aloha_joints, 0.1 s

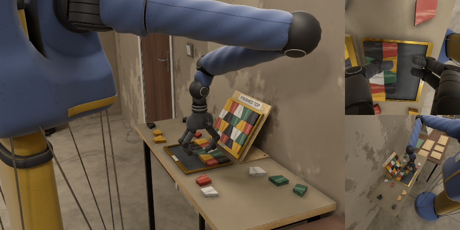R joints 79 50 -112 130 -70 -26 6, 475 -244 60, 1 0 -100, -94 33 0, 40, tips 0 -32 159, 15 31 160, -15 31 160. Torso joints 842. Base. Camera -412 -1161 669, 60 73 -33, 76 -64 -4
[1.375, 0.878, -1.958, 2.275, -1.225, -0.448, 0.108, 0.26, 0.000, -0.032, 0.159, 0.015, 0.031, 0.160, -0.015, 0.031, 0.160, 0.842, 0.000, 0.000, 0.000]

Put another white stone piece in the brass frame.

[1.370, 1.014, -1.995, 2.338, -1.196, -0.485, 0.019, 0.27, 0.000, -0.032, 0.159, 0.015, 0.031, 0.160, -0.015, 0.031, 0.160, 0.842, 0.000, 0.000, 0.001]
